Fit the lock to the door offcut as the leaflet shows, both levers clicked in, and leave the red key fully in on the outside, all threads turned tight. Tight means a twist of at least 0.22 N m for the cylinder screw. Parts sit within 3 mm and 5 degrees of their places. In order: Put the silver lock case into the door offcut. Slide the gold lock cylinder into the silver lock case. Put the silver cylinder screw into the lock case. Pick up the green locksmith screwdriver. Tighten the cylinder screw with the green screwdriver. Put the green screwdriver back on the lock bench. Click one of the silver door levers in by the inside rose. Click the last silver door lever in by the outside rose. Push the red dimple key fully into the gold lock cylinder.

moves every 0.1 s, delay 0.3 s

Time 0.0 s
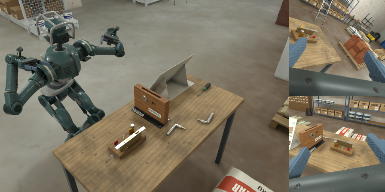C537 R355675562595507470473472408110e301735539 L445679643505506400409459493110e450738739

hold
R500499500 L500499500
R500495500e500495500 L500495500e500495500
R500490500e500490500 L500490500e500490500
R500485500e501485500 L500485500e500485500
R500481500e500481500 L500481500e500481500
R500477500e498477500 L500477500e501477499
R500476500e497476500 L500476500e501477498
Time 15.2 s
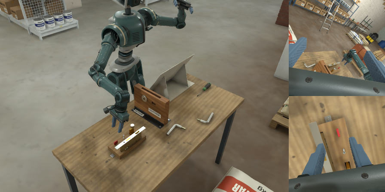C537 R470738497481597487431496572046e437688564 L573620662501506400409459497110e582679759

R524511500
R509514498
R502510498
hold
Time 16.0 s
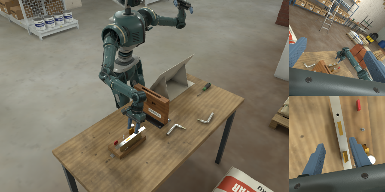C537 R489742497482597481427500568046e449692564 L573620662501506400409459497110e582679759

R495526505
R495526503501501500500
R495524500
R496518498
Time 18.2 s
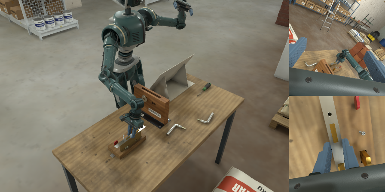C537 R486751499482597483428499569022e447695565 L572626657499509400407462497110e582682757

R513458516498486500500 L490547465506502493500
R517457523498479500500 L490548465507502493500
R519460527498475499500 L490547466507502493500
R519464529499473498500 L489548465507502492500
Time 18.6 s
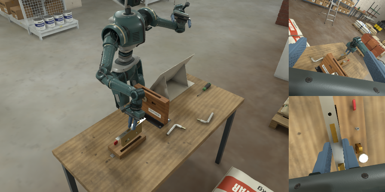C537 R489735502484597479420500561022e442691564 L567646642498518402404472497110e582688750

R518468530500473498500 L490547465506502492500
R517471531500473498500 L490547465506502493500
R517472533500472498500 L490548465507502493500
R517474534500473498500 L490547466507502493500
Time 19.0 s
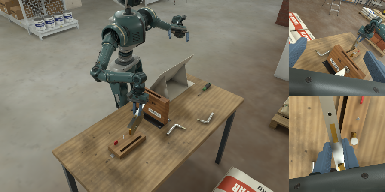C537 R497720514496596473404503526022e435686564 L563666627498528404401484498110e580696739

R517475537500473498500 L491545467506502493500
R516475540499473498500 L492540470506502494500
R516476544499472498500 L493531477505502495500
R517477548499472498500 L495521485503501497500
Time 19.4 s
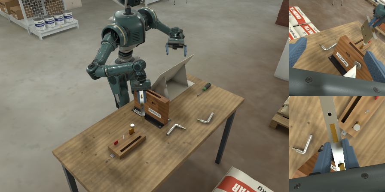C537 R504709529509596474401505486022e431682564 L558687611498537407400494500110e576702727

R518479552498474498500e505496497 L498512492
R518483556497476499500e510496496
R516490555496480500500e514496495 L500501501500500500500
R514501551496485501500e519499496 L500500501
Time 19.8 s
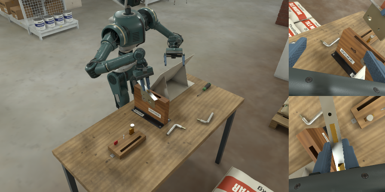C537 R511700549521595477415506447022e431679563 L556697604498542409400499502110e574705721

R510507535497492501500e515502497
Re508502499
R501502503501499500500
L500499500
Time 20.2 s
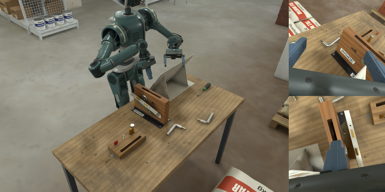C537 R516699569525594476429501430000e437679561 L556697604498542409400500502110e574705721

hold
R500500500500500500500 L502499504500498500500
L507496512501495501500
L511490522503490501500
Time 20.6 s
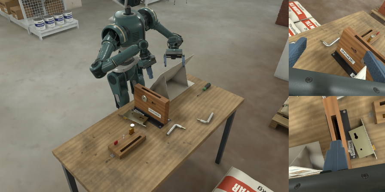C537 R516699570525594477429501429000e437679561 L556697604498542409400499502110e574705721

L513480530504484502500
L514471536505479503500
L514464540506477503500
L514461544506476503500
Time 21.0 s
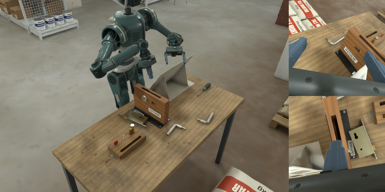C537 R516699570525594477429501429000e437679561 L560692613511545411401498487110e575704724

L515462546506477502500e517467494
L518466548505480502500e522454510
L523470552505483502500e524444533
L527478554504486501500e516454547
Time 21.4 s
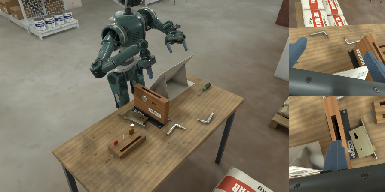C537 R516699570525594477429501429000e437679561 L567677631537553424411496454110e580695722

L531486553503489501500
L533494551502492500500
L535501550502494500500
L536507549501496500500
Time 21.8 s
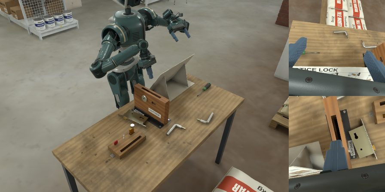C537 R516699570525594477429501429000e437679561 L578667654551557436423497436110e586678740

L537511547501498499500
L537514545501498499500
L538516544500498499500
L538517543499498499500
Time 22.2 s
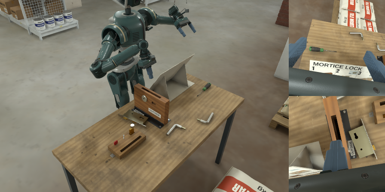C537 R516699570525594477429501429000e437679561 L594669675555558440427498431110e578678769

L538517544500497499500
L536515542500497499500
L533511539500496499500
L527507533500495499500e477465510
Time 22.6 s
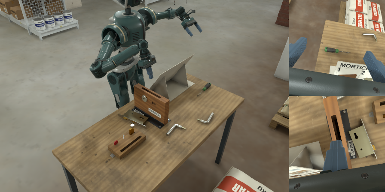C537 R516699570525594477429501429000e437679561 L610677694558558442430499429110e558665795

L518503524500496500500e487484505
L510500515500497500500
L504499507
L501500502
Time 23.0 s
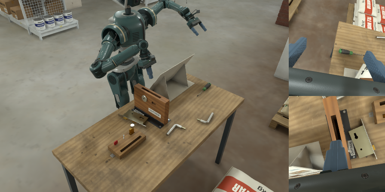C537 R516699570525594477429501429000e437679561 L622681708561557445434500425110e547648801

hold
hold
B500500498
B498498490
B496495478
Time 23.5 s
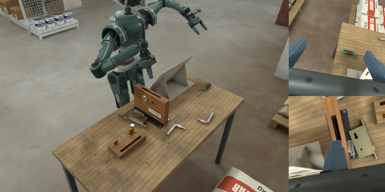C537 R516699570525594477429501429000e437679561 L623680710562557446435500424110e546647801

B493493465
B490491453
B488489444
B487487435
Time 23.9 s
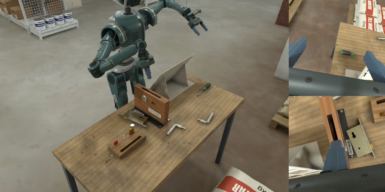C537 R509699567524594475426501432000e427679563 L622681702559557443431500427110e550647796

B486486430
B485485425
B484485423
B485485425
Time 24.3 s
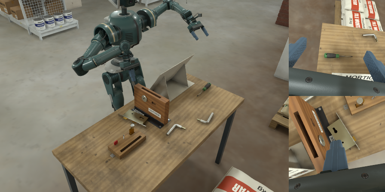C537 R480699561519594472416501446000e397679572 L614680674549557434420500441110e561647778

B486486429
B487488435
B488489443
B490490452
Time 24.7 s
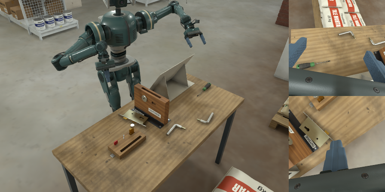C537 R441699561513594468406501467000e362679590 L597680640533557425408500460110e569647753

B493493463
B496496476
B498498489
hold
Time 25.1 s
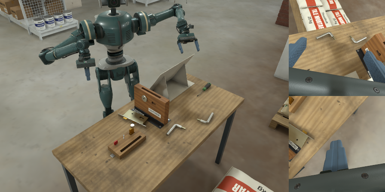C537 R413699566507594466402501483000e343679606 L581680619520557420403500476110e572647737

hold
hold
hold
hold
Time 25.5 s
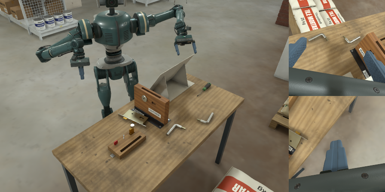C537 R409699567506594466401501486000e340679608 L578680615517557420402500479110e572647735

R508507500499497500540
R518516501499494499540
R528526501499491499540
R535532501498488498540
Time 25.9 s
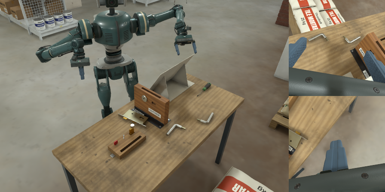C537 R410700567507594466401501484000e341680608 L578680615517557420402500479110e572647735

R539536502497486498540
R541539503497484497540
R543539503497482497540
R544539503496480498540
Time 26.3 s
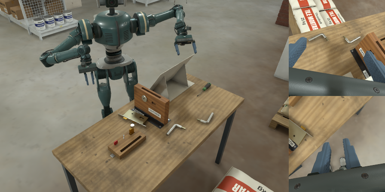C537 R424714568514593465405503468033e348689605 L578680615517557420402500479110e572647735

R544538504496480498540
R545537505496480498540
R545536505495480499540
R545535505495482499500
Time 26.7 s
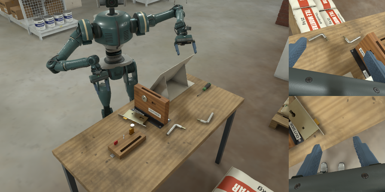C537 R443731569527590467418503442069e357699604 L578680615517557420402500479110e572647735

R545535504495485499500
R544535503496487499500
R540534501497490500500
R534532498497494500500
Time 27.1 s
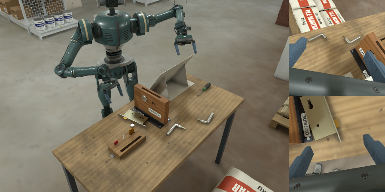C537 R463746571537588469436499423105e370708603 L578680615517557420402500479110e572647735

R523525496498497499500
R513518496
R505508497
R502503499500500500500
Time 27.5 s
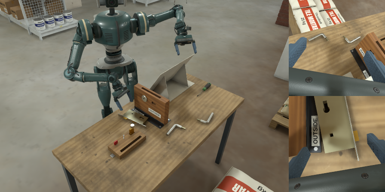C537 R478760571540587470445497416109e382714604 L578681615517557420402500479110e572647735

hold
hold
R503508495501501500500
R508516491502501501500
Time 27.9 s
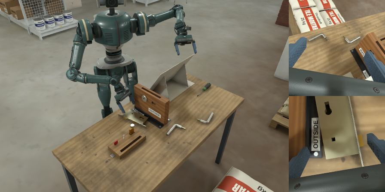C537 R479762570540587470445497416109e384715604 L578680615517557420402500479110e572647735

R510521490502501501500
R510520491502501500500
R507515493
R505510495
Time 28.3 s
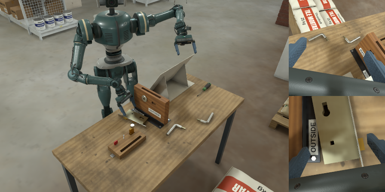C537 R482768567539588472444498417109e388716604 L578680615517557420402500479110e572647735

R503508497
R502506498
hold
R501501500
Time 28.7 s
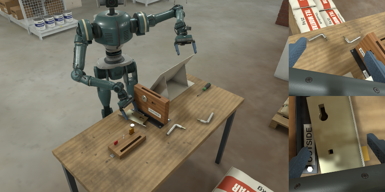C537 R484773565539588473444499417109e392717605 L578680615517557420402500479110e572647735

hold
R500500500
hold
R500501500499500501500
R500502500
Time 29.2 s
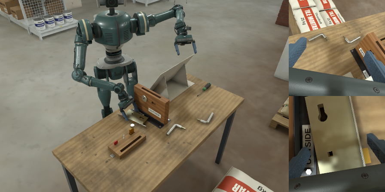C537 R485774565539588473444499417109e393717605 L578680615517557420402500479110e572647735

R501502500
R500503500
R500504501
R500504501
R500503500
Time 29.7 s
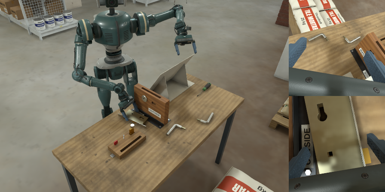C537 R485775565538588472444498417109e393717605 L578680615517557420402500479110e572647735

R500503500
R500505500
R500500500
hold
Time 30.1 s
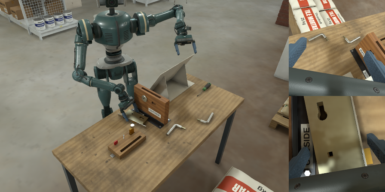C537 R485776565539588472444498417109e393718605 L578680615517557420402500479110e572647735

hold
hold
hold
hold
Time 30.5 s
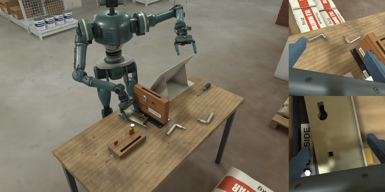C537 R485776565539588472444498417109e393718605 L578681615517557420402500479110e572647735

hold
R500499499
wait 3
R499500500500500500460
R500500500500500500460
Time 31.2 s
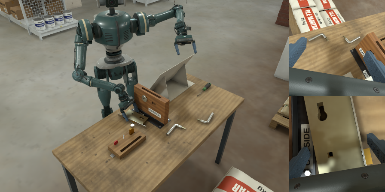C537 R485776565538588472444498417109e394717605 L578680615517557420402500479110e572647735

R500500500500500500460
R500500500500500500460
R500500500500500500460
R500500500500500500490
R500494500500500500490 L495500497501502501460
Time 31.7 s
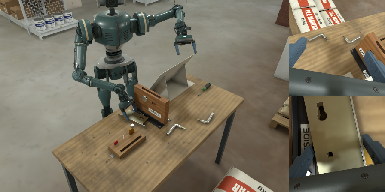C537 R485776565538588472444498417085e393717605 L578680615517557420402500479110e572647735

R500483500500500500490 L486499490502506501460
R502471499 L475497483503512503460
R501465499 L465495477505517504460
R496461497496498499500 L459492474506521505460e514569441
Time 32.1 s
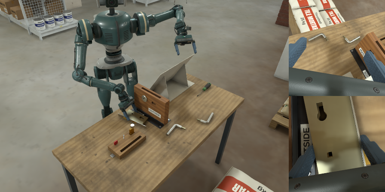C537 R484775565538588472444498417085e393717605 L576680614515558420402499481105e573651732

R489456491490495498500 L457490473507523506468e506554430
R484450486485490498500 L455489473508525506500e500533427
R482446483482485499500 L455489474508525506500e495517429
R485449484481481500500 L458490475508524506500e491506435
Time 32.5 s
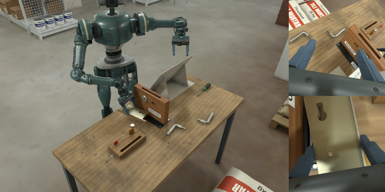C537 R484760564539587470446495416085e388712601 L561678604490564424400493507069e579676710

R490452486480479502500 L457489475507525506500
R495458489481479503500 L455491473507524506500
R499462491482478503500 L452494471507522506500
R501465493483478504500 L453499472505518505500
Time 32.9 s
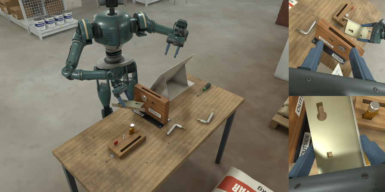C537 R477738557548577458468472410085e376702596 L542673592458570442411482542050e575680680

R504466495483478505500 L457506474503512503500
R506468498483478505500 L467512480502506501500
R508471501482478505500 L479513488
R510473502482478506500 L488510494
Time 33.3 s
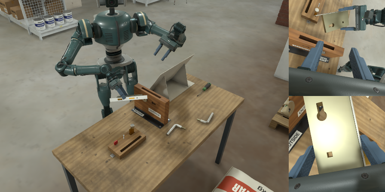C537 R476722553557570457500447415085e372693592 L521672580439571465429471564050e565678658

R512475503483479506500
R513476505483479506500
R514477506482479506500
R515477508481479505500
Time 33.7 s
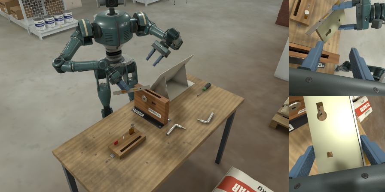C537 R480710554565565461532430437085e372685589 L513676576437571468432469566050e562679655

R515478509481480505500
R515480510481480505500
R516479510481480505500
R514480510481480504500
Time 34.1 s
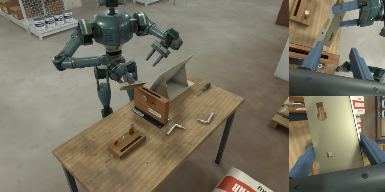C537 R487701557571562465554421471085e375679586 L513676575437571468431470566050e562679655

R511479509482481503500
R508482507485483503500
R504486503490488502500
R502491501494493501500
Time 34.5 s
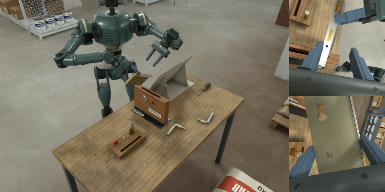C537 R493693561576558471564424512085e378673584 L513676576437571468431470566050e562679655

hold
hold
hold
L494508497499500501500
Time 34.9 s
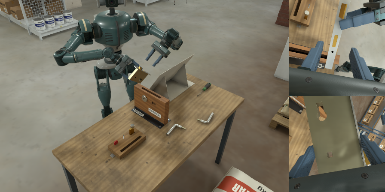C537 R495688562578558475563429532085e379671584 L513676575437571468431470566050e562679655

L487517494
L484522492499500501500
R499498500 L483521492
L484519493
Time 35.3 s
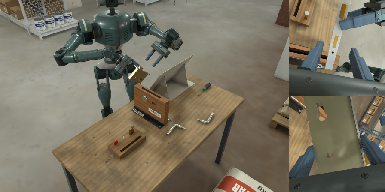C537 R495688562578558475563429532085e379671584 L512679575437570467432469566050e561681654

L487514494
L493508496
hold
hold
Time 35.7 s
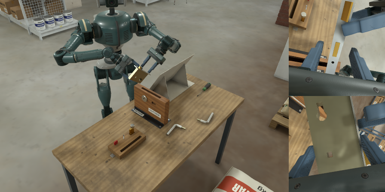C537 R495688562578558475563429532085e378671584 L505687571436569467432470567050e558686653

hold
hold
L500500500500500500460
L500500500500500500460
L499500501500500500460
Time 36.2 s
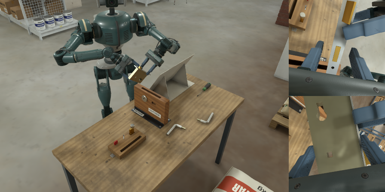C537 R495688562578558475563429532085e378671584 L504688570436570467432470566050e558686653

L499499501500500500464
hold
hold
hold
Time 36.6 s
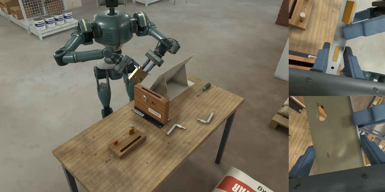C537 R495688562578558475563429532085e378671584 L503688571436570467432469566022e558686653

L500500500
hold
hold
R500500501500500500517
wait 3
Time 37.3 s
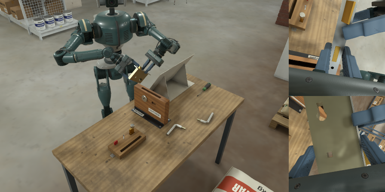C537 R495688562578558475563429532085e379671584 L503688571436570467432469567022e558686653

hold
hold
hold
hold
R490492504
